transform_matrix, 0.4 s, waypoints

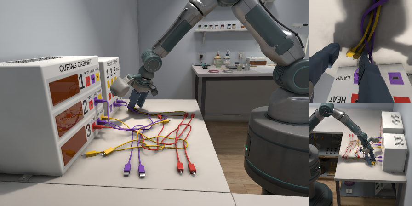R 674 184 26, 47 -2 -88, 15 99 6, 48. Base. Camera 164 904 314, 45 -84 -30, -88 -47 -3
matrix: -0.870 0.147 0.471 0.674 0.155 0.988 -0.021 0.184 -0.468 0.055 -0.882 0.026; gripper: 0.048
base: 0.000 0.000 0.000

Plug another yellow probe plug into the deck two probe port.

matrix: -0.871 0.145 0.470 0.674 0.153 0.988 -0.020 0.191 -0.467 0.054 -0.882 0.022
